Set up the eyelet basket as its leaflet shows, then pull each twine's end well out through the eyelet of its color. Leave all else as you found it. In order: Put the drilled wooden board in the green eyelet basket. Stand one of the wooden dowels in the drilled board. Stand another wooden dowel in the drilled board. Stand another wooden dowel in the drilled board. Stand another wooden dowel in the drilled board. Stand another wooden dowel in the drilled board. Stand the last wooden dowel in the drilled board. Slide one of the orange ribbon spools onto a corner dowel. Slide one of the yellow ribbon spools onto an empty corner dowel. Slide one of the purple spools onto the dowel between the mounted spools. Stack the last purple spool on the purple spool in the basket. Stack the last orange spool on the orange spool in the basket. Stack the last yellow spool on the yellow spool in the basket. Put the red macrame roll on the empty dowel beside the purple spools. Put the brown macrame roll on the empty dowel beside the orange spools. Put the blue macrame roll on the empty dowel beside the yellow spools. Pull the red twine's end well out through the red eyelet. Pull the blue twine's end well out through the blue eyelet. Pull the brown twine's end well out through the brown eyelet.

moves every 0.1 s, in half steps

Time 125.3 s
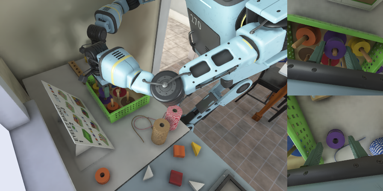C549 R452656432500600500442500581065e488579497 L463648380500600500441500581049e525590334

R500540500e501512490 L500550500
R500532500500502500495 L500536500
R500516500 L500524500
R500504500500500500495 L500516500500500500510
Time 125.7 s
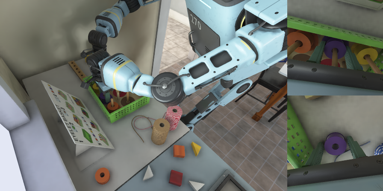C549 R452661432500600500442500582056e488582495 L463655380500600500441500581049e527593336

L500508500500500500509
R500500500500500500495
hold
R500500500500500500495
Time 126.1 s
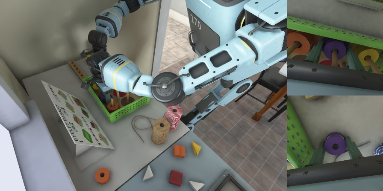C549 R452661432500600500442500582049e488582495 L463656380500600500441500581058e527593337

hold
R500500500500500500495
hold
R500498500 L500498500
R500482500 L500480500
R500462500 L500458500
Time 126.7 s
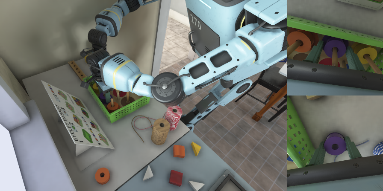C549 R452659432500600500442500582048e488581496 L463653380500600500441500581058e527593336

R501434497 L500436500e489474483
R503414489 L501422497e488468477
R505408477 L506422478
R509416459 L515436453500500500507
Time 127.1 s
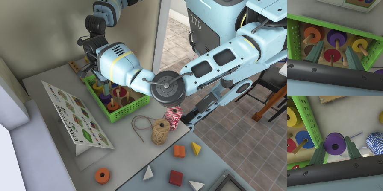C549 R453641428500600500442500582048e486574497 L464637377499600500441500581058e525587330

R514436433 L523462426
R518458415e483482434 L529488407
R520476407500498500500e485488422 L533500398
R520486403e491496416 L533500398
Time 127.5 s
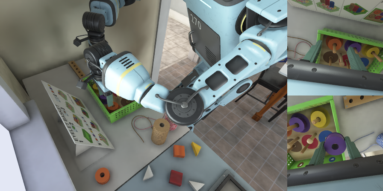C549 R457632409500600500442500581048e482570484 L470634356499600500441499581065e533587314

R522494402e498502412 L532506400499502498500
R520498403e503502410 L532510400
R519500405e509500408 L532516400
R519502410e514500413 L532520400
